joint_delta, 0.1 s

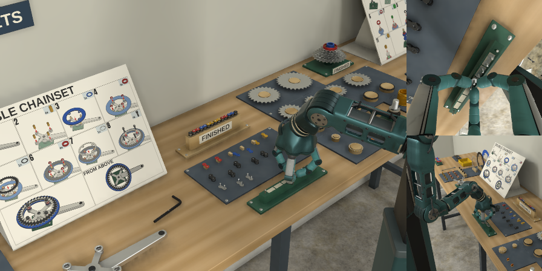R joints -67 -13 111 -17 -62 -154, 218 256 25, 0 0 -100, -72 -69 0, 12, tips 0 -14 136, 12 7 136, -12 7 136. Torso joints 823. Base. Camera -808 364 843, 82 9 -56, 9 -100 -3

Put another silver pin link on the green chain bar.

R500499495498505503496t500502499i498499498m501498499 B500500500
